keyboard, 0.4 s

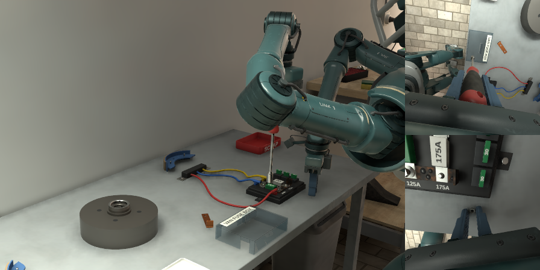R 341 638 1440, 0 100 -1, 32 1 95, 16. L 175 341 1186, 0 100 0, -72 0 70, 34. Base. Camera 652, 1 31 95, 100 -2 0

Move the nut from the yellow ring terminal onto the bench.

R> r7 L> x34
